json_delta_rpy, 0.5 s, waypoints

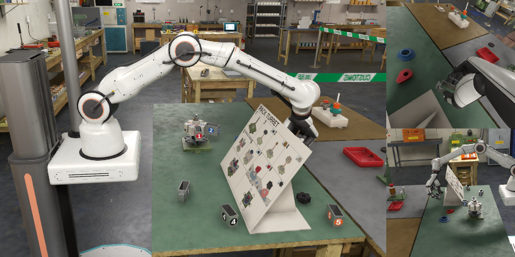R 751 12 948, -35 13 -93, 80 55 -22, 24, tips 22 44 176, 34 89 178, 9 89 178, -14 58 84, -30 58 76. Base. Camera 268 -1055 1489, 11 92 -38, 99 -11 1

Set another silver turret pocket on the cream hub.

{"arm": {"position": {"x": -51.7, "y": 108.8, "z": 35.2}, "rotation": {"roll": 0.7, "pitch": -0.3, "yaw": 27.5}, "grip": 0.07, "thumb": {"thumb_x": 3.4, "thumb_y": 34.0, "thumb_z": -12.8}, "index": {"index_x": -2.6, "index_y": -18.8, "index_z": -6.2}, "middle": {"middle_x": -1.1, "middle_y": -18.8, "middle_z": -8.1}, "ring": {"ring_x": -1.1, "ring_y": 2.7, "ring_z": -4.5}, "little": {"little_x": 0.0, "little_y": 0.9, "little_z": -2.6}}}
